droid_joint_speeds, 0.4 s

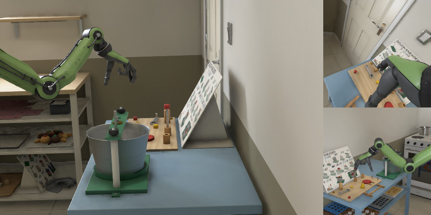R joints 46 11 87 -97 12, 663 -262 210, 0 0 -100, 95 -31 0, 96, tips 15 -12 123, 23 104 125, 6 104 125, -10 40 66. Torso joints 697. Base. Camera -534 -1803 571, 66 71 -24, 73 -69 -3

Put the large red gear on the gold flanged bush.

[0.00, 0.27, -0.07, -0.01, 0.33, 0.29, 0.001, 0.067, 0.005, -0.001, -0.038, 0.006, 0.000, -0.034, 0.000, 0.000, 0.001, -0.005, 0.000, 0.000, 0.000, 0.000]
